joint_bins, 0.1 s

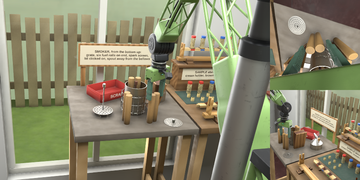R joints -4 29 115 -1 35 -26, 742 44 128, 1 -1 -100, -50 87 -1, 68. Torso joints 575. Base. Camera -446 497 681, 88 -27 -39, -25 -96 9

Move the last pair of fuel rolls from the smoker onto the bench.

128 126 127 128 131 128 167 128 128 128 128
